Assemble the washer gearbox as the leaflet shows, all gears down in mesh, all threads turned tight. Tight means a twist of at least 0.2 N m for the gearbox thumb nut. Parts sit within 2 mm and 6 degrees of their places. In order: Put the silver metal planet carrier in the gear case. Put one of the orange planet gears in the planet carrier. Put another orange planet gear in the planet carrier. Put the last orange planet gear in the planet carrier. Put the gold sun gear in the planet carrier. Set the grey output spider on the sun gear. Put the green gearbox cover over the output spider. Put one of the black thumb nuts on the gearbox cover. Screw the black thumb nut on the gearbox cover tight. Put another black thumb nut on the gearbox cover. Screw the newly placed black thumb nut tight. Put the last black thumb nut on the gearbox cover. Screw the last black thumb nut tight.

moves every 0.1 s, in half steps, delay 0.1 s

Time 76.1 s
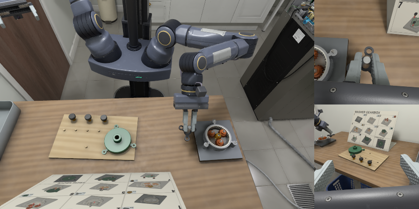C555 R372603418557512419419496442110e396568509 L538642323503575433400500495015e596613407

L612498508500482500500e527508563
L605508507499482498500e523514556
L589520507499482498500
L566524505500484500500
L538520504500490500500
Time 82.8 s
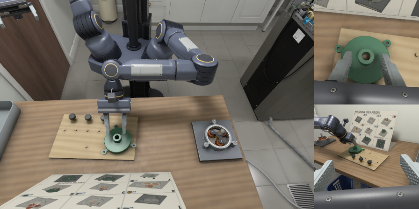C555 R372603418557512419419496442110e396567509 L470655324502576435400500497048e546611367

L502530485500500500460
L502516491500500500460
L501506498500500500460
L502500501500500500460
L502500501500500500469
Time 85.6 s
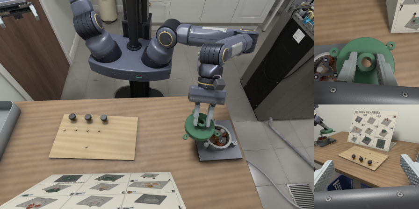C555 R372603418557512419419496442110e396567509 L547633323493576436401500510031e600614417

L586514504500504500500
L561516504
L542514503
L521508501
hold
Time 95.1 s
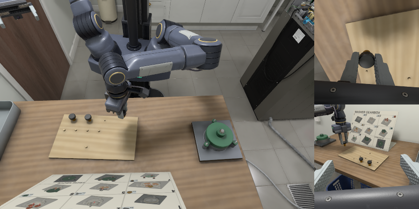C555 R372603417557512419419496442110e396568509 L477646341500600500472500404025e549597373

L605490481500486500500e567494536
L605492481499486498500e562494539
L605492481499486498500e556496539
L608490480500486500500e554496541
L605490481500486500500e548496539
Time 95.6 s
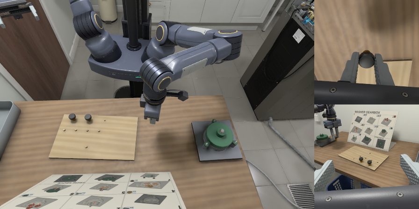C555 R372603417557512419419496442110e396568509 L507644335500600500486500401025e567595383

L606490480499484498500e541498539
L606492480499484498500e536500536
L607490482500486500500e533500533
L605490481500486500500e529502530
L606492480499486498500e521502523
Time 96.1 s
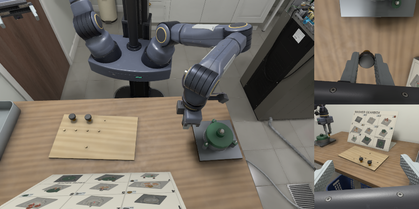C555 R372603417557512419419496442110e396567509 L536642329500600501499501400025e578595393

L606492480499486498500e517504518
L605490481500486500500
L606490480500486500500
L605494481499486498500
L594508481499484498500
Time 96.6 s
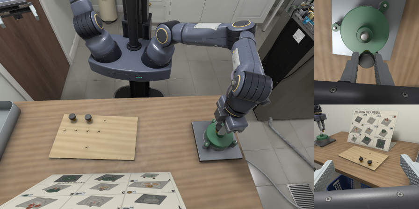C555 R372603417557512419419496442110e396567509 L565640323499600501513501401025e583596397

L583524484499482498500
L555532490498486499500
L528530497498490499500
L510518499
L502504501500498500500
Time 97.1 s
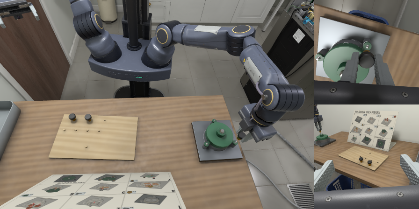C555 R372603417557512419419496442110e396567509 L584646319500600500526500403025e584600396

hold
L498498501
L498500501
L498510501
L496518501
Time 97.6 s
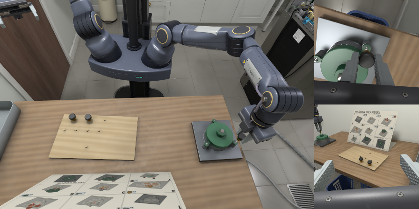C555 R372603417557512419419496442110e396567509 L584647319500600500527500404025e584600396

L498520501
L499518502
L499518502
L501516502
L501508502
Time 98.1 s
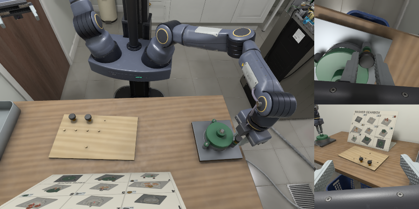C555 R372603417557512419419496442110e396567509 L584653319500600500527500404025e585602396

hold
hold
L500502500500544500500e503514497
L500502500500588500500
L500502500500602500500
L498502501501604502500
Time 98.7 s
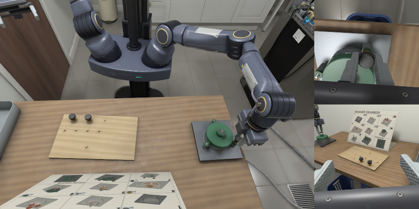C555 R372603418557512419419496442110e396567509 L584653319500600500495500400025e586604396

L498502501501608502500
L498502501500606500500
L498502501500608500500
L500502500500608500500
L500502500500604500500e503514497
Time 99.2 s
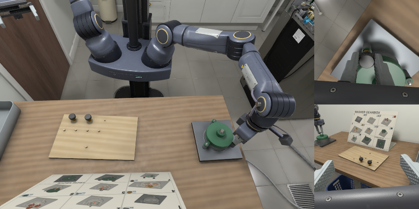C555 R372603418557512419419496442110e396567509 L584653319500600500414500449025e586605396

L500502500500604500500
L500502500500604500500
L500502500500608500500
L500502500500606500500
L500502500500608500500
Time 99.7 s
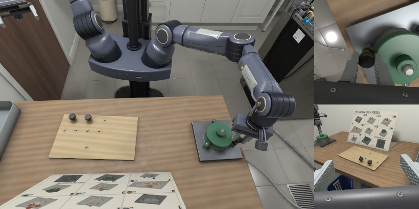C555 R372603418557512419419496442110e396567509 L584653319500600500410500543025e587607396

L500502500500606500500
L500502500500608500500
L500502500502608499500e499512496
L500502500502604499500
L500502500500604500500
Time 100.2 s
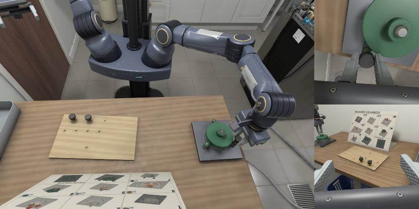C555 R372603418557512419419496442110e396567509 L584653319500600500488500599025e587609396

L500502500500600500500
L500500500500562500500
L500500500500524500500
hold
hold
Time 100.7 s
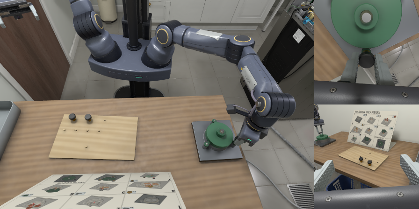C555 R372603418557512419419496442110e396567509 L584653319500600500551500586025e587609396

L500502500500500500510
L501502502500492500507
L501502502500452500500
L501502502500412500500
L501502502500392500500e500500500
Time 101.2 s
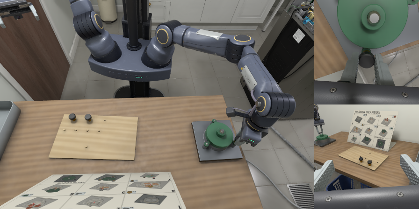C555 R372603418557512419419496442110e396567509 L584653319500600500530500595028e587609396

L501498502500388500500
L501496502500390500500
L500496500500388500500
L498498501500392500500e499500498
L499498502500390500500
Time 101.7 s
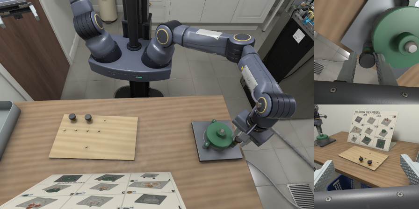C555 R372603417557512419419496442110e396568509 L584653319500600500433500574032e587608396

L501500502499390498500
L501498502499390498500
L499498502500392500500
L498498501498392501500e500498500
L500498500500390500500
